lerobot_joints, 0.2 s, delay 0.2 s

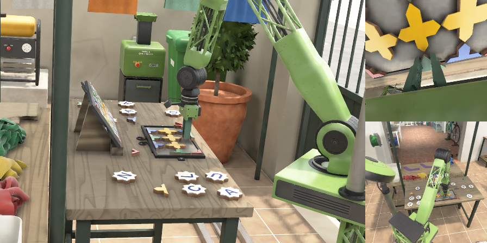R joints -5 34 134 0 11 -40, 620 47 18, 0 0 -100, 70 -71 0, 21. Torso joints 617. Base. Camera -397 1800 699, 49 -82 -29, -84 -53 9
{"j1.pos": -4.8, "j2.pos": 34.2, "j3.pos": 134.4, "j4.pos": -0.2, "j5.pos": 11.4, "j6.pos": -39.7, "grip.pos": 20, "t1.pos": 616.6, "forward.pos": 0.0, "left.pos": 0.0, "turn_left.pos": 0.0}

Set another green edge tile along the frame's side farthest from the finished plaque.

{"j1.pos": -4.8, "j2.pos": 35.5, "j3.pos": 134.7, "j4.pos": -0.3, "j5.pos": 9.7, "j6.pos": -39.6, "grip.pos": 9, "t1.pos": 616.7, "forward.pos": 0.0, "left.pos": 0.0, "turn_left.pos": 0.0}
